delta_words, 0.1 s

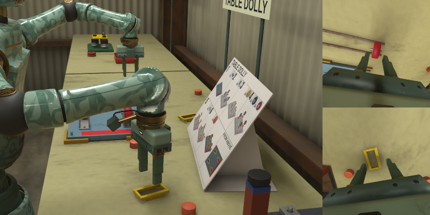R -18 442 804, 0 100 0, -50 0 87, 58. L -124 406 1604, 0 100 0, 98 0 18, 38. Base. Camera 495, 1 33 94, 100 -2 0

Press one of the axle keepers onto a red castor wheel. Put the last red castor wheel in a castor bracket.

R right 2 down 10 near 10 tipaway 0 L right 0 B500500500
